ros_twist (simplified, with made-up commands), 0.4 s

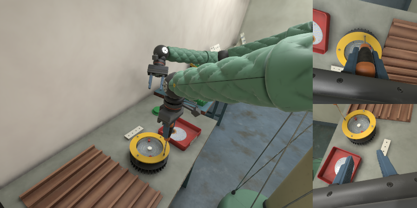R 834 -241 264, 7 71 -70, 99 -10 0, 50. L 768 64 222, 0 0 -100, 56 83 0, 27. Base. Camera 841 551 658, -2 -85 -53, -100 -3 9

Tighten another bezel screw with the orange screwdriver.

right_twist: {linear: {x: 0.000, y: 0.000, z: 0.000}, angular: {x: 0.00, y: 0.00, z: 0.00}}
right_gripper: {position: 0.050}
left_twist: {linear: {x: -0.002, y: -0.003, z: 0.016}, angular: {x: -0.01, y: 0.00, z: 1.48}}
left_gripper: {position: 0.000}
cmd_vel: {linear: {x: 0.000, y: 0.000}, angular: {z: 0.000}}
